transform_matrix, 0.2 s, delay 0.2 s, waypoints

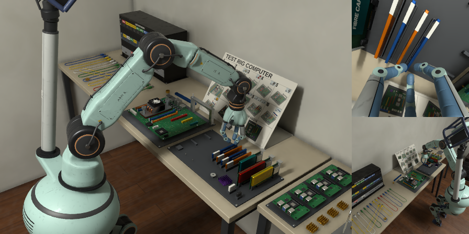R 508 -163 54, 0 0 -100, 1 100 0, 17, tips 0 -17 146, 14 8 147, -15 9 147. Base. Camera -385 -991 891, 50 69 -52, 81 -59 0
matrix: -1.000 0.005 0.001 0.508 0.005 1.000 0.000 -0.163 -0.001 0.000 -1.000 0.054; gripper: 0.017; thumb: 0.000 -0.017 0.146; index: 0.014 0.008 0.147; middle: -0.015 0.009 0.147
base: 0.000 0.000 0.000

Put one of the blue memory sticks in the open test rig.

matrix: -1.000 0.000 0.001 0.508 0.000 1.000 0.000 -0.163 -0.001 0.000 -1.000 0.036; thumb: 0.000 -0.016 0.147; middle: -0.014 0.008 0.147
